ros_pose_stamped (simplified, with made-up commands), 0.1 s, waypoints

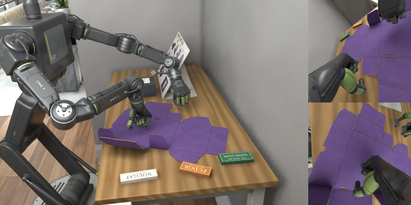R 452 -118 31, -21 -46 -86, 36 78 -51, 10, tips 16 18 107, 20 42 63, 6 44 74, -10 40 66, -21 39 60. L 616 105 34, 1 -1 -100, -50 87 -1, 10, tips 16 -18 107, 21 -42 63, 6 -43 74, -10 -40 66, -22 -39 60. Base. Camera 783 -1137 701, -20 87 -45, 98 19 -6
right_pose: {position: {x: 0.4522, y: -0.1177, z: 0.0315}, orientation: {x: -0.207, y: -0.942, z: 0.256, w: 0.057}}
right_gripper: {position: 0.0100}
right_thumb: {thumb_x: 0.0160, thumb_y: 0.0180, thumb_z: 0.1068}
right_index: {index_x: 0.0202, index_y: 0.0422, index_z: 0.0633}
right_middle: {middle_x: 0.0060, middle_y: 0.0437, middle_z: 0.0741}
right_ring: {ring_x: -0.0099, ring_y: 0.0397, ring_z: 0.0665}
right_little: {little_x: -0.0215, little_y: 0.0387, little_z: 0.0597}
left_pose: {position: {x: 0.6160, y: 0.1049, z: 0.0344}, orientation: {x: -0.259, y: 0.966, z: -0.005, w: 0.003}}
left_gripper: {position: 0.0097}
left_thumb: {thumb_x: 0.0161, thumb_y: -0.0180, thumb_z: 0.1068}
left_index: {index_x: 0.0210, index_y: -0.0421, index_z: 0.0634}
left_middle: {middle_x: 0.0062, middle_y: -0.0433, middle_z: 0.0743}
left_ring: {ring_x: -0.0098, ring_y: -0.0402, ring_z: 0.0658}
left_little: {little_x: -0.0216, little_y: -0.0395, little_z: 0.0596}
base: {forward: 0.0000, left: 0.0000, turn_left: 0.000}

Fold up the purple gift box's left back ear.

right_pose: {position: {x: 0.4487, y: -0.1130, z: -0.0022}, orientation: {x: -0.202, y: -0.943, z: 0.257, w: 0.058}}
right_gripper: {position: 0.0086}
right_thumb: {thumb_x: 0.0161, thumb_y: 0.0180, thumb_z: 0.1067}
right_index: {index_x: 0.0210, index_y: 0.0421, index_z: 0.0641}
right_middle: {middle_x: 0.0061, middle_y: 0.0437, middle_z: 0.0745}
right_ring: {ring_x: -0.0100, ring_y: 0.0398, ring_z: 0.0666}
right_little: {little_x: -0.0207, little_y: 0.0386, little_z: 0.0598}
left_pose: {position: {x: 0.6179, y: 0.0995, z: 0.0026}, orientation: {x: -0.265, y: 0.964, z: -0.005, w: 0.003}}
left_gripper: {position: 0.0084}
left_thumb: {thumb_x: 0.0163, thumb_y: -0.0177, thumb_z: 0.1067}
left_index: {index_x: 0.0211, index_y: -0.0420, index_z: 0.0642}
left_middle: {middle_x: 0.0062, middle_y: -0.0440, middle_z: 0.0739}
left_ring: {ring_x: -0.0097, ring_y: -0.0402, ring_z: 0.0649}
left_little: {little_x: -0.0211, little_y: -0.0393, little_z: 0.0586}
base: {forward: 0.0000, left: -0.0001, turn_left: 0.000}
